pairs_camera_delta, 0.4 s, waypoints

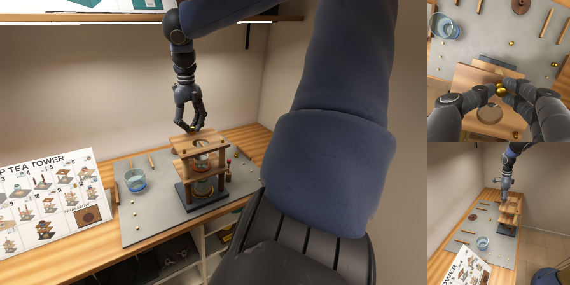R -88 -60 769, 3 83 55, 74 -39 55, 9, tips 0 -16 175, 15 16 177, -15 16 177. Base. Head -62 32. Camera 1483, 0 -85 -53

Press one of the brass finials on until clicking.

position x=+0 y=+4 z=+2 grip=-9 thumb thumb_x=+0 thumb_y=+22 thumb_z=-11 index index_x=+0 index_y=-18 index_z=-8 middle middle_x=+0 middle_y=-18 middle_z=-8 | base forward=+0 left=+0 turn_left=+0.0 | head pan=+0.1 tilt=+0.1
